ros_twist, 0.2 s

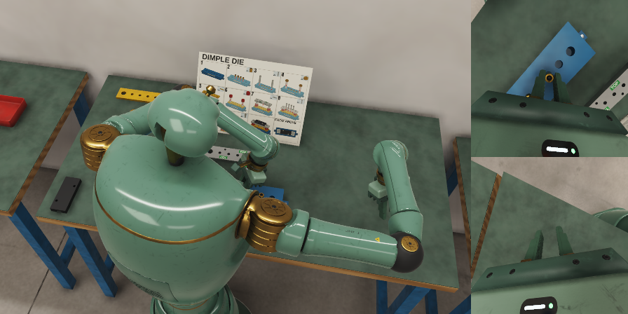R 374 -492 194, -20 -28 -94, -82 57 0, 27. L 324 -35 65, -25 24 -94, 68 74 0, 17. Base. Camera -445 -415 1352, 54 28 -79, 47 -88 0

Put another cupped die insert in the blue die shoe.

right_twist: {linear: {x: 0.000, y: 0.000, z: 0.000}, angular: {x: 0.00, y: 0.00, z: 0.00}}
right_gripper: {position: 0.027}
left_twist: {linear: {x: 0.001, y: -0.002, z: -0.003}, angular: {x: 0.00, y: 0.00, z: 0.00}}
left_gripper: {position: 0.000}
cmd_vel: {linear: {x: 0.000, y: 0.000}, angular: {z: 0.00}}
